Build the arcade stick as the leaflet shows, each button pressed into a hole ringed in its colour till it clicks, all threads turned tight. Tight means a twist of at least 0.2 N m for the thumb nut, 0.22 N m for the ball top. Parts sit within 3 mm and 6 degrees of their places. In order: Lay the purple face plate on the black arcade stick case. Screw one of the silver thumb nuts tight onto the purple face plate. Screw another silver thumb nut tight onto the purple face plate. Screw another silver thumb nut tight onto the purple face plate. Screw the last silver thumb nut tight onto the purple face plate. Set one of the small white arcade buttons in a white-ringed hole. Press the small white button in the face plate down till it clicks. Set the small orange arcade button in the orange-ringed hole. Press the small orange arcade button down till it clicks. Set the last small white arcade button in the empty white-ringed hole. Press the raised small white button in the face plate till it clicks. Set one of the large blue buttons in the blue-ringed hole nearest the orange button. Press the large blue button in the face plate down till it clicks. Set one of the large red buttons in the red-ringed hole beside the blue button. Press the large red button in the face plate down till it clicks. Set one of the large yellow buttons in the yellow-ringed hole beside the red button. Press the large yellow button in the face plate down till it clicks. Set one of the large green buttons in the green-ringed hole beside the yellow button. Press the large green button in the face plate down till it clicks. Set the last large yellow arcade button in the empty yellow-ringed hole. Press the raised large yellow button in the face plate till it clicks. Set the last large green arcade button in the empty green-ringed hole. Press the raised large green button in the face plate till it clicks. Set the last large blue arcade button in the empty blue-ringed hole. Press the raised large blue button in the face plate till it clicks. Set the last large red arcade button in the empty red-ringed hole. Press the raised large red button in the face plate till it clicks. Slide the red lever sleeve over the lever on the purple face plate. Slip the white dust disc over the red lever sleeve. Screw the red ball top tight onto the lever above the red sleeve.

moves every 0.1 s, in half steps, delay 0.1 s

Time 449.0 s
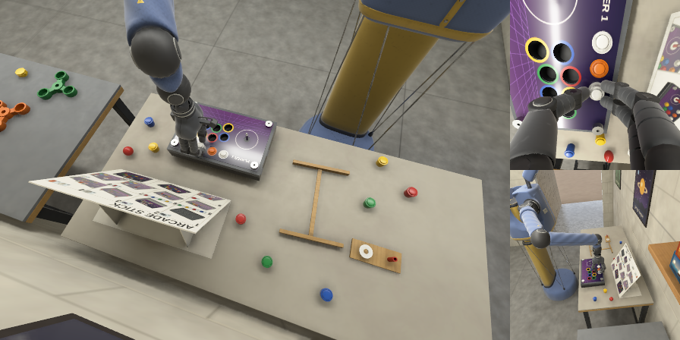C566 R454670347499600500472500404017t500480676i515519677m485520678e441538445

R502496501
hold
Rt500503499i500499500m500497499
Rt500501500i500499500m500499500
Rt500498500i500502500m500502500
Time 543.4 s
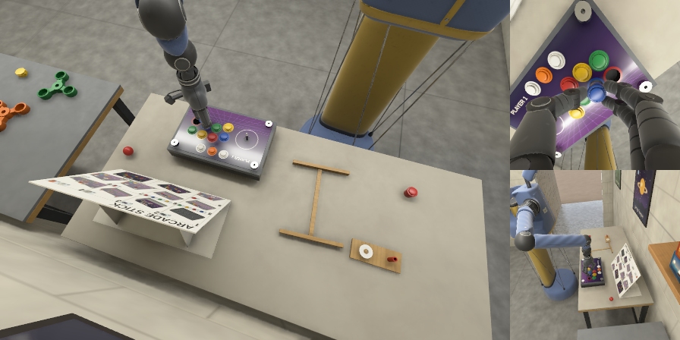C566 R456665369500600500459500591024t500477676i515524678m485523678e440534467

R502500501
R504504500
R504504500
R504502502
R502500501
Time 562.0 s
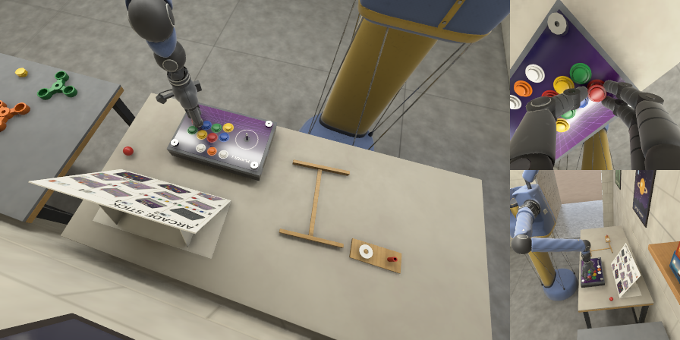C566 R447670374500600500460500591024t500477676i515524678m485523678e440538472

hold
Rt500504499i500497500m500498500
Rt500501500i500499500m500499500
Rt500498500i500501500m500501500
Rt500497500i500503500m500503500
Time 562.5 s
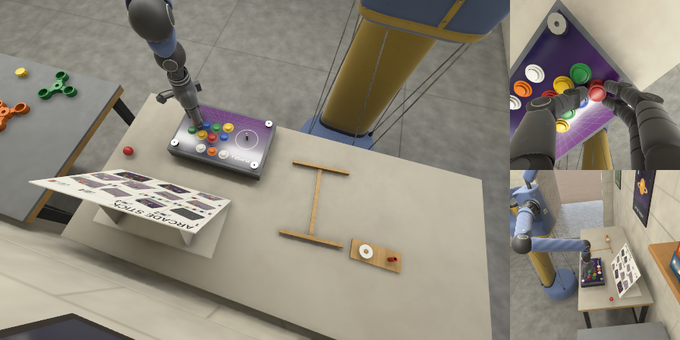C566 R447670374500600500460500591025t500476677i515525678m485524678e440538472

Rt500496500i500504500m500504500
hold
Rt500497500i500501500m500501500
hold
R502494501m500501500
R502488501
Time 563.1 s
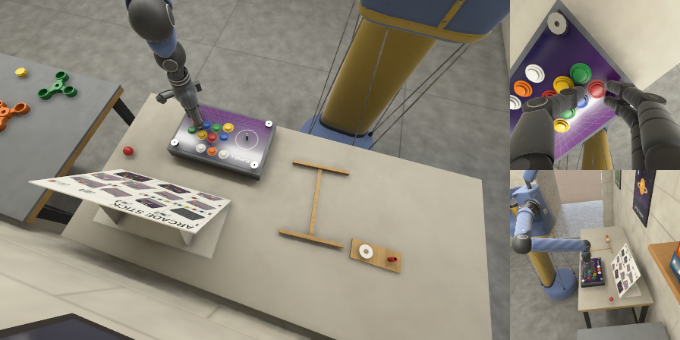C566 R447670374500600500460500591035t500471677i515529678m485527678e440538472

R499482506502500501500
R498480514504500502500
R493482521507500503500
R490488528509500504500
R490496526511500505500
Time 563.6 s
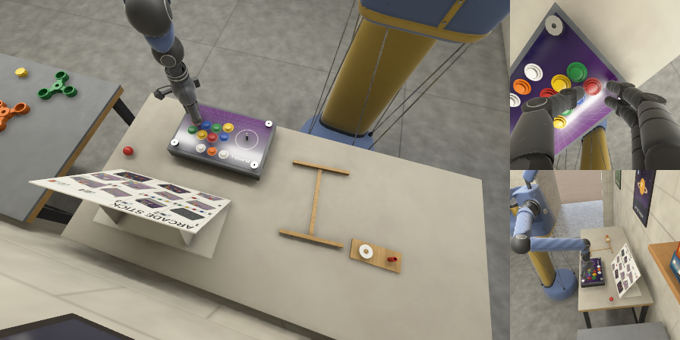C566 R446667377499600503460496591035t500470677i515528678m485528678e440537474

R494504519513500506500
R499506508511500505500
R502508501509500504500
R502508501
R501508503504500502500
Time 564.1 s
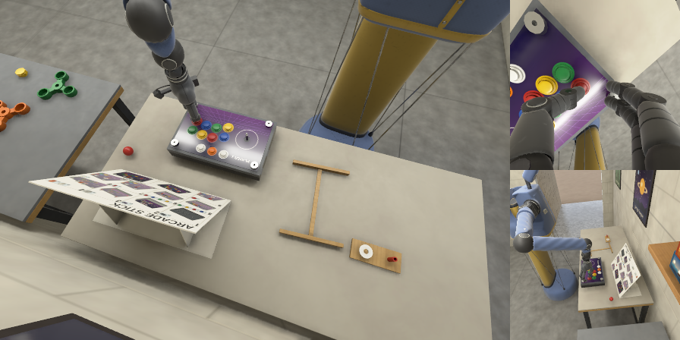C566 R444668380495599511460488591034t500471676i515528678m485528678e440537468

hold
Rt500498501
hold
hold
R500496504
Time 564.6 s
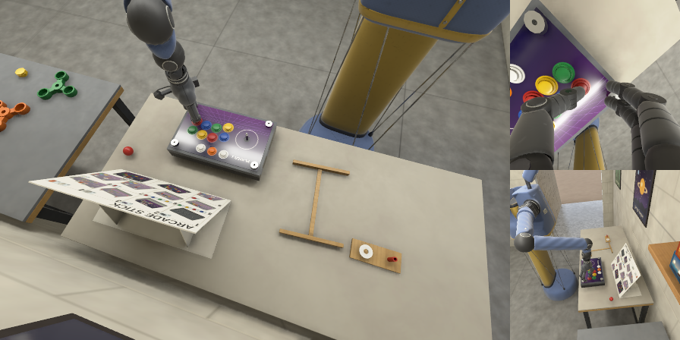C566 R444668380495599511459488591034t500471676i515528678m485528678e440537468

R503482503
R517462492
R535446476
R562450453499500502500t500501500e501474450
R586464435
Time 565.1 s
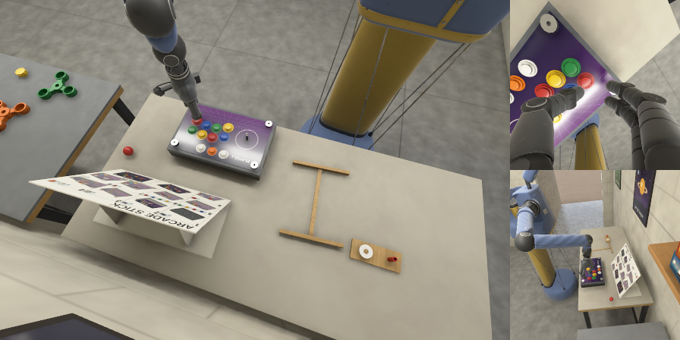C566 R450659376495599512460487591036t500470677i515528678m485528678e440533464

R600480422498500499500
R604492419
R605496418e512492396
R608496419498500499500e517490389
R608496421496500498500e521496395
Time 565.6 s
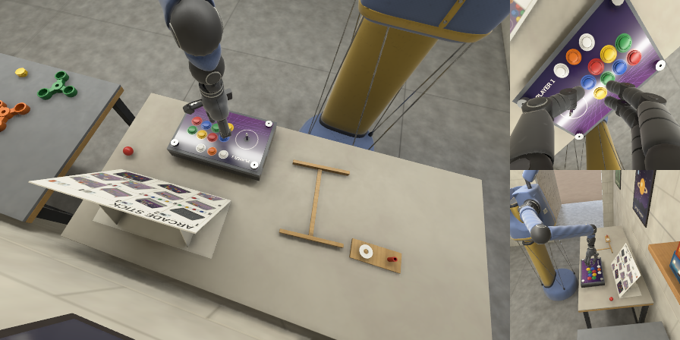C566 R477657354495599511460488591035t500471677i515528678m485528678e443530436

R608496419e526496393
R608498419497500497500e534502390
R607496418e537502392
R607496418496500498500e540506395
R607498418496500498500e543508399
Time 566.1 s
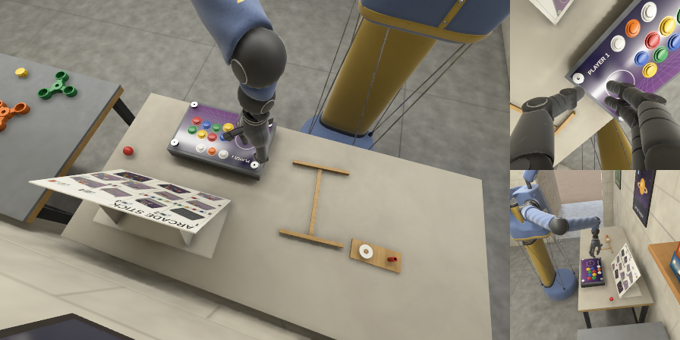C566 R505657332496600509460490591035t500471677i515528678m485528678e452529406

R604498419496500498500e549508401
R607496418496500498500e552508403
R607496418495500498500e557510407
R609496417e565510404
R607498418496500498500e567510409
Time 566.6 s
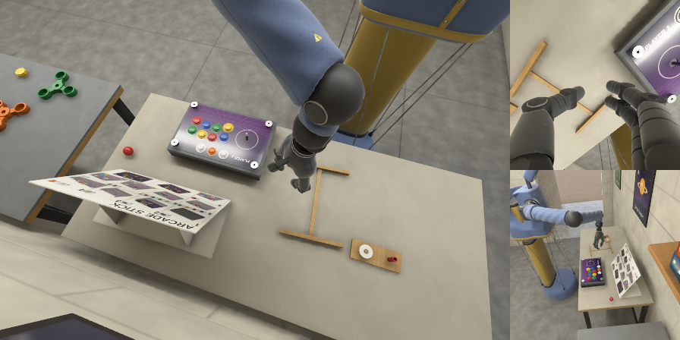C566 R530657313497600506460493591035t500471677i515528678m485528678e464530384

R608498419496500498500
R606498420496500498500e578502414
R603496421e586478416
R602496423496500500500e591480420
R605496422494500499500e590500426
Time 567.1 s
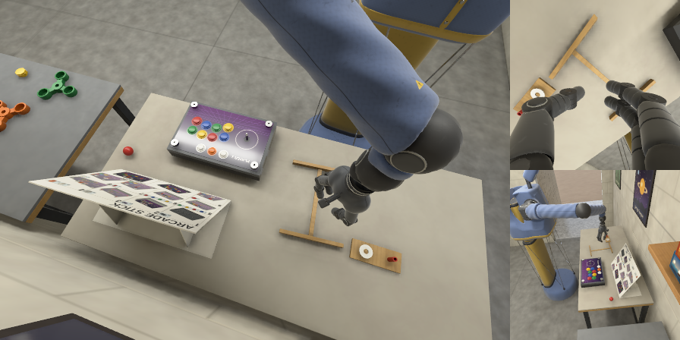C566 R557657291498600505460495591035t500471677i515528678m485528678e486529359

R606498420
R607498417496500498500
R606502420496500498500
R606504420
R599516426
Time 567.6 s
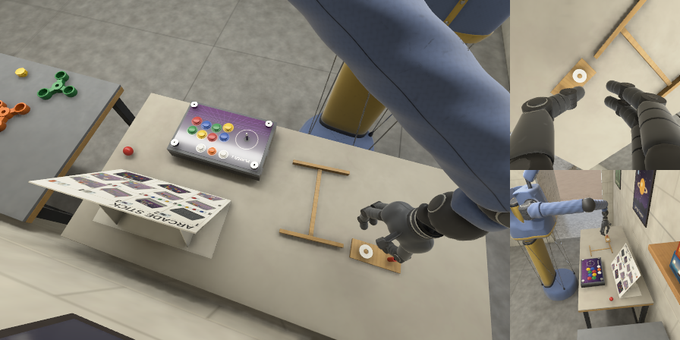C566 R587658267499600503460497592035t500471677i515528678m485528678e517532337

R585530437496500500500e597532456
R562544453
R540550470
R520546485496500498500
R508536497
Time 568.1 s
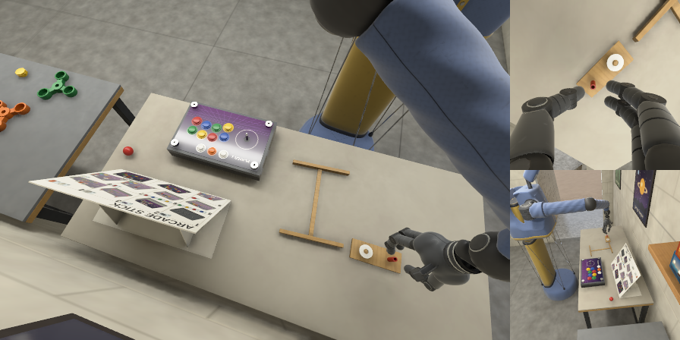C566 R602669256500600502460498592035t500471677i515528678m485528678e535541329

R500522500
R501512503
R501504503
hold
R502498501
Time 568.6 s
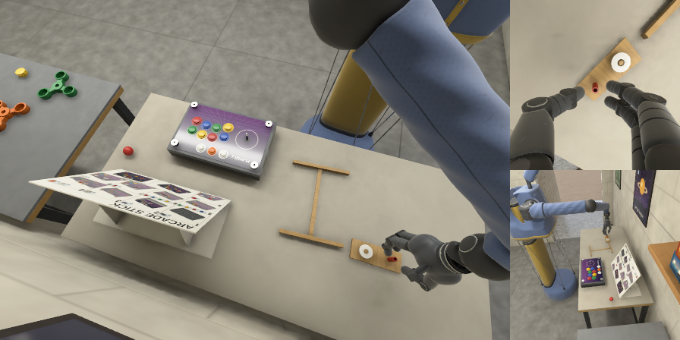C566 R602672256500600500460500592035t500471677i515528678m485528678e534543329

hold
R502498501t500504500i500496500m500496500
R500504500t500506500i500494500m500495500
R500514500t500506500i500494500m500495500
R502524501t500501500i500499500m500499500
R502530501t500506498i500495499m500495499
R502528501t500502500i500498500m500497500
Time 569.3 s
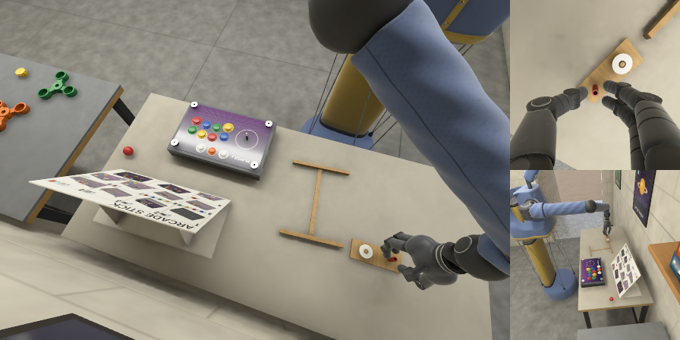C566 R601676255500600501460499592024t500476677i515523678m485524678e535546329

R504520502t500504499i500496499m500497499
R504510502t500499501i500499500m500499500
R504504502i500501500
Ri500501500
Rt500499500
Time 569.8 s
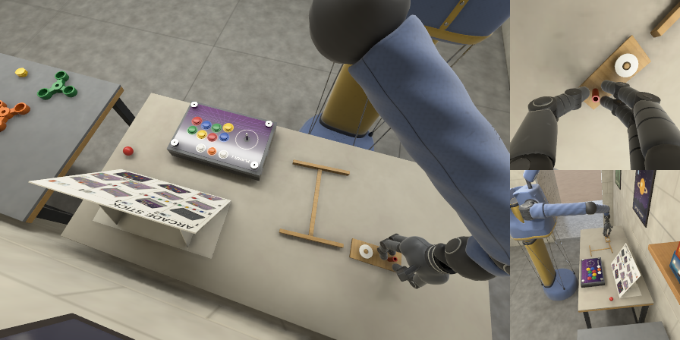C566 R601681255500600501460500592019t500479677i515520678m485520678e536549329

R502498501
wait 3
Rt500505500i500496500m500496500
hold
Rt500505500i500496500m500496500
Rt500505500i500496500m500496500
Rt500505500i500496500m500496500
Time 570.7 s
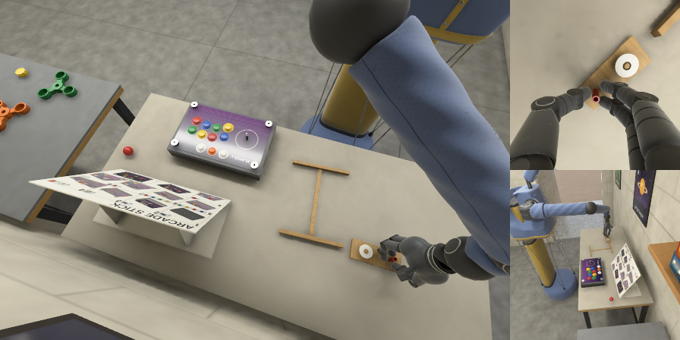C566 R601681255500600500460500592010t500483677i515516678m485516678e536549329

Rt500505500i500496500m500496500
Rt500499500i500495500m500501500
Rt500499500i500495500
Ri500495500
Rt500503499i500500499m500498500
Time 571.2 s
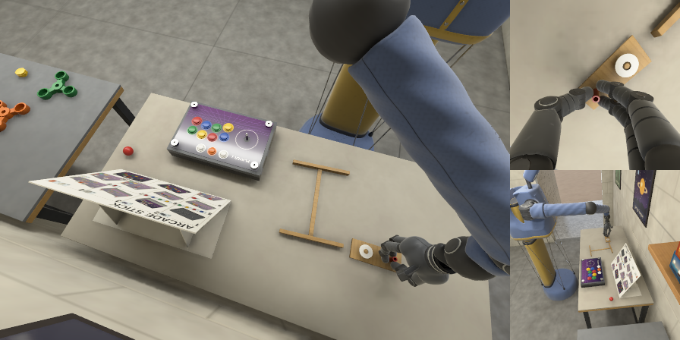C566 R601681255500600500460500592005t500485677i515510678m485516678e536549329

Rt500506498i500499499m500496499
hold
R502492501m500496499
R502482501t500503499m500495498
R501462503
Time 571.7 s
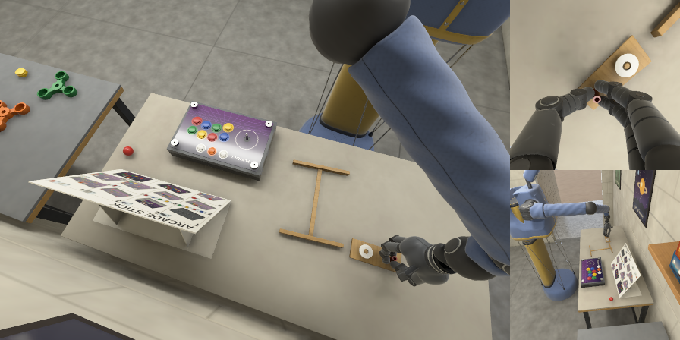C566 R601680255500600500460500592001t500488676i515508677m485516678e535548329

R500438504500502500500
R491418511500506500500
R476408524500508500500
R458412540500508500500
R436430559502510501500e425442536
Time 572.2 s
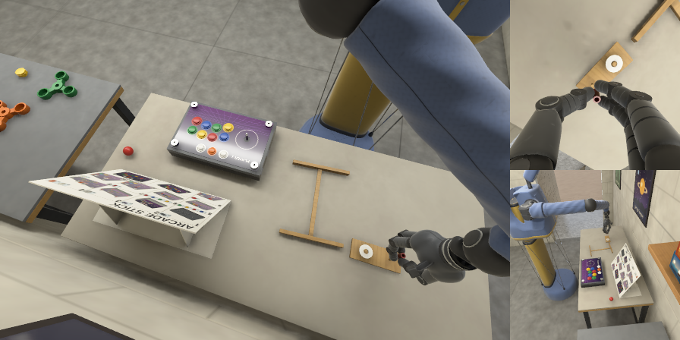C566 R598662259500600499464501593001t500488676i515508677m485515678e525535333

R419450573502514501500e419432545
R410472583502514501500e407450555
R405488589502514501500e397480564
R405496589503516499500e395498569
R403498590503518499500e397500574
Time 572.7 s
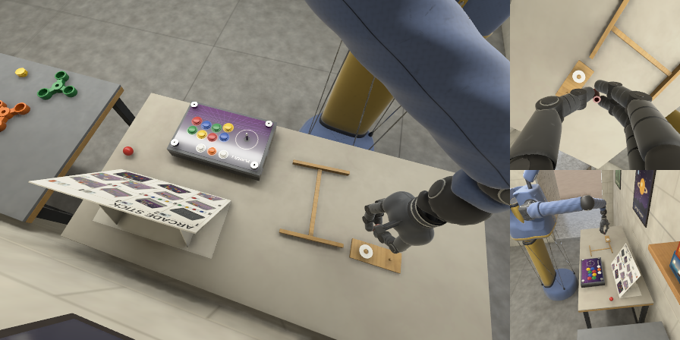C566 R576653279500600499475501597001t500488676i515508677m485515678e499524349

R403500590502518501500e401502579
R403500590502518501500e406502583
R405498589502518501500e411500587
R406496587502518501500e415500591
R406496587502518501500e421506594
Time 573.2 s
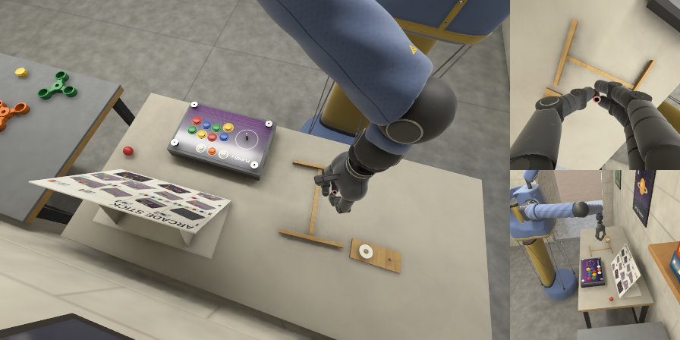C566 R549653302500600499491501600001t500488676i515508677m485515678e474523372

R406498587502518501500e422504601
R405500589502518501500e426504607
R406498587503518499500e433504610
R406496587502518501500
R405496589502516501500
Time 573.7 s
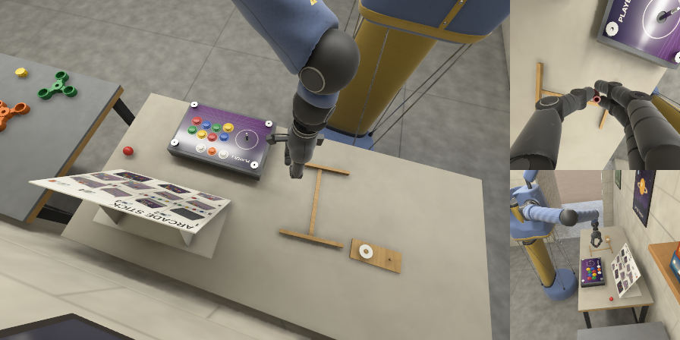C566 R524653325500600499508501600001t500488676i515508677m485515678e455524401

R407498590502516501500e446510625
R410500584502514501500e454508622
R417500577502514501500e466510610
R429500565502512501500e475512596
R445504554502510501500e479520582
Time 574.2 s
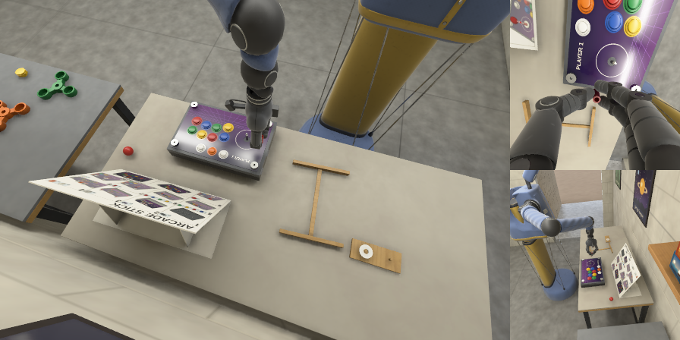C566 R500653347500600499522500598001t500488676i515508677m485515678e444526432

R460506541501508503500e482528564
R473510525501508503500
R487514514
R498510505500502500500
R501504503
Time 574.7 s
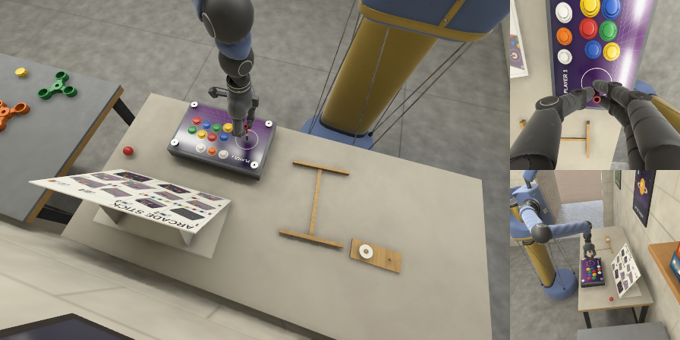C566 R491656355500600500527500596001t500488676i515508677m485515678e442531442

hold
hold
hold
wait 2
R506498501
R506500501
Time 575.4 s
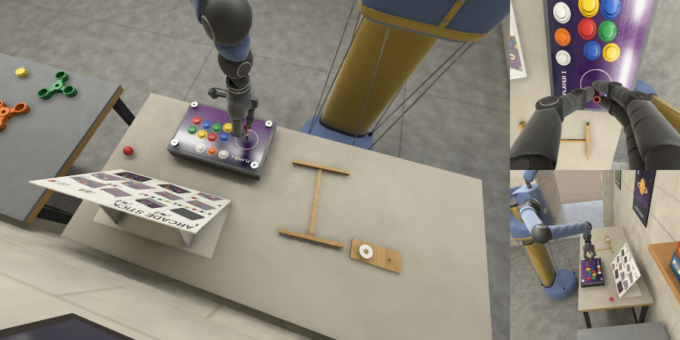C566 R491657355500600500528500596001t500488676i515508677m485515678e442531442

R505500502
R504500502
hold
R504498502
hold
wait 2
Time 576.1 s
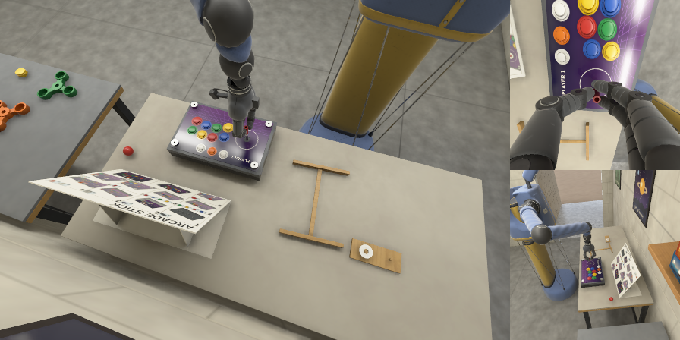C566 R491658355500600500528500596001t500488676i515508677m485515678e442531441

R504498502
R504500502
R502502501
R502504501
R504504502
R504504502
R504506502
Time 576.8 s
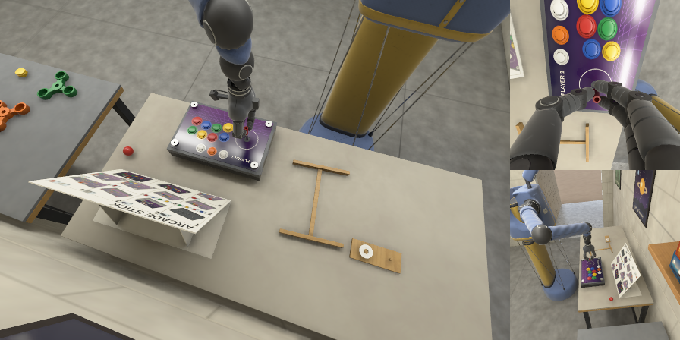C566 R491659355500600500528500596001t500488676i515508677m485515678e442532441

R502506501
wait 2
R504496502
hold
R504498502
R502506501
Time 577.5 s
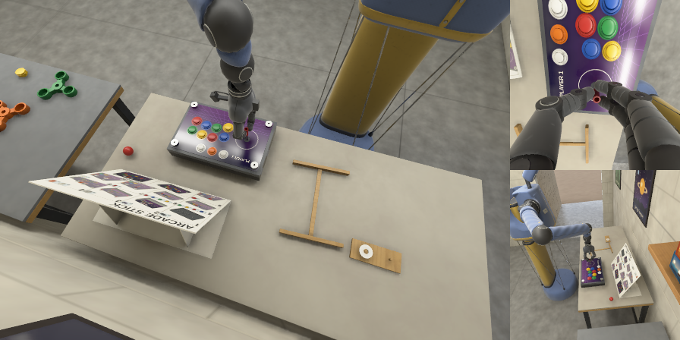C566 R491661355500600500528500596001t500488676i515508677m485515678e442533441

R502514501
R502522501
R502526501
R504524502
R504518502
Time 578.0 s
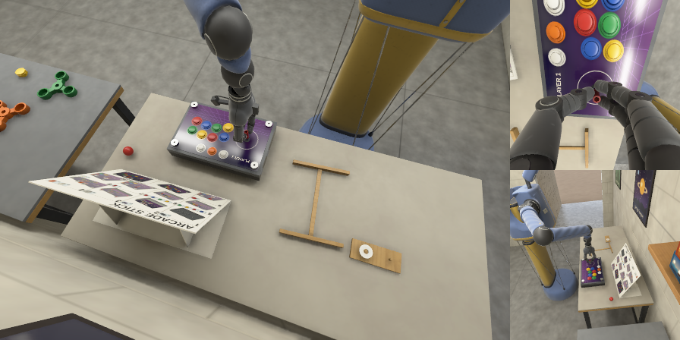C566 R491666355500600500528500596001t500488676i515508677m485515678e442536439

R504510502e501504498
R504504502e502498496
Re500498500
hold
hold
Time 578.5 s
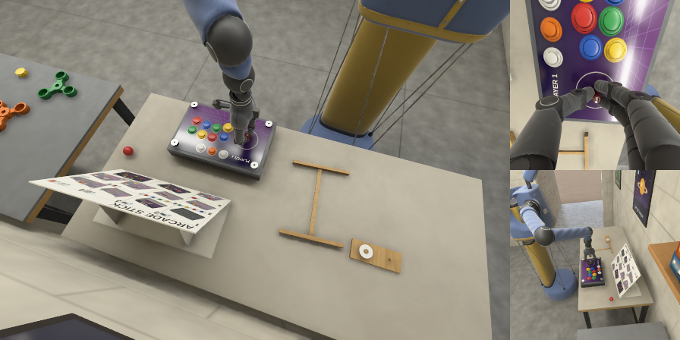C566 R492668355500600500528500596001t500488677i515508677m485515678e442535438

hold
Rt500502499
Rt500501500m500499500
Rt500499500i500501500m500501500
Rt500498500i500503500m500502500
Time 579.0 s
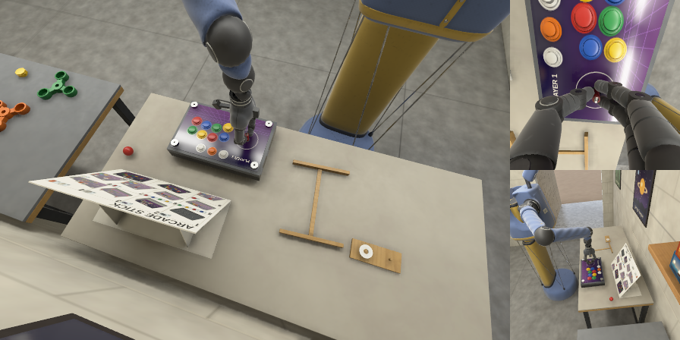C566 R492669355500600500528500596002t500487677i515508677m485515678e442535438

Rt500497500i500504500m500503500
R502498501t500496500i500505500m500504500
Rt500488500i500514501m500512500
Rt500481500i500521501m500518500
Rm500513500
